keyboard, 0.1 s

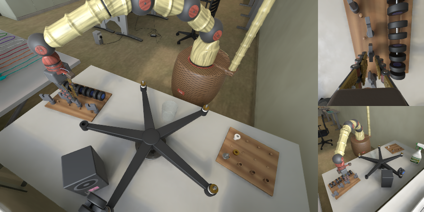R -425 576 518, 0 100 0, 39 0 92, 21. Base. Camera 679, 4 78 63, 100 -6 0

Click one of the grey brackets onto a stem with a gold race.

> d1 f9
